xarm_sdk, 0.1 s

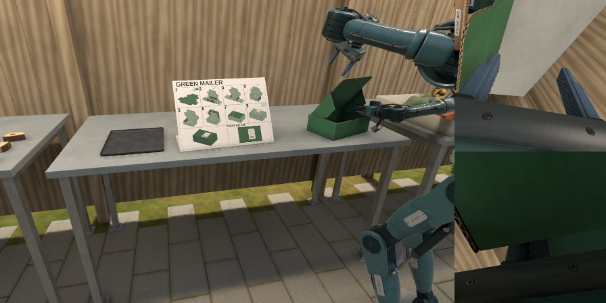R 526 -132 109, 99 -7 -11, 8 100 5, 2. L 536 56 315, 55 -8 -83, 83 17 53, 70. Base. Camera -286 1120 475, 78 -47 -42, -51 -86 1
right.set_servo_cartesian([525.6, -131.6, 109.3, 154.0, 83.0, 149.8])
right.set_gripper_position(17)
left.set_servo_cartesian([536.3, 56.3, 315.5, 147.5, 8.9, 95.8])
left.set_gripper_position(543)
base.move(0.0, 0.0, 0.0)

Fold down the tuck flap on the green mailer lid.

right.set_servo_cartesian([525.7, -131.6, 109.1, 153.4, 83.1, 149.0])
right.set_gripper_position(0)
left.set_servo_cartesian([542.0, 7.8, 311.2, 149.5, 4.5, 93.5])
